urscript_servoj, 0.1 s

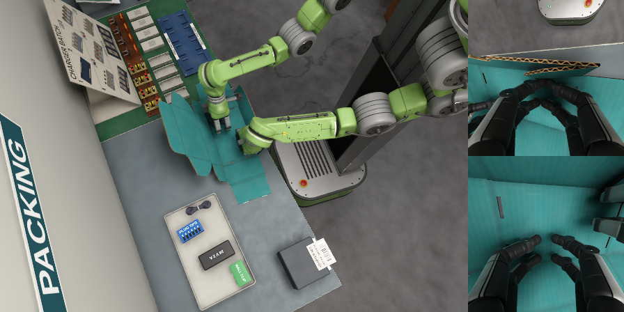R joints -13 15 8 77 51 -118 -41, 527 -44 841, 3 20 -98, -9 98 20, 14, tips 18 -14 146, 18 16 147, -18 16 147, -18 -16 146. L joints -11 -28 72 45 46 -97 -49, 459 51 840, 8 -30 -95, -2 95 -30, 0, tips 18 6 146, 18 -7 146, -18 -17 145, -18 -1 144. Torso joints 783. Base. Camera 609 471 1886, -9 -35 -93, -96 29 -2
servoj([-0.2302, 0.2695, 0.1328, 1.3502, 0.8833, -2.0540, -0.7127]) # right
rq_move(226) # right
set_thumb([0.018, -0.014, 0.146]) # right
set_index([0.018, 0.016, 0.147]) # right
set_middle([-0.018, 0.016, 0.147]) # right
set_ring([-0.018, -0.016, 0.146]) # right
servoj([-0.1945, -0.4909, 1.2488, 0.7853, 0.8017, -1.6894, -0.8603]) # left
rq_move(255) # left
set_thumb([0.018, 0.006, 0.146]) # left
set_index([0.018, -0.007, 0.146]) # left
set_middle([-0.018, -0.017, 0.145]) # left
set_ring([-0.018, -0.001, 0.144]) # left
set_torso([0.783])
set_base([0.000, 0.000, 0.0000])

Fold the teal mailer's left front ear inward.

servoj([-0.2235, 0.2654, 0.1191, 1.3446, 0.8723, -2.0217, -0.7369]) # right
rq_move(196) # right
set_thumb([0.018, -0.029, 0.150]) # right
set_ring([-0.018, -0.016, 0.147]) # right
servoj([-0.2258, -0.3327, 1.2116, 0.6657, 0.7530, -1.7502, -0.7872]) # left
set_thumb([0.018, -0.004, 0.141]) # left
set_index([0.018, 0.008, 0.138]) # left
set_middle([-0.018, -0.005, 0.140]) # left
set_ring([-0.018, -0.012, 0.138]) # left
set_base([0.000, 0.000, -0.0001])
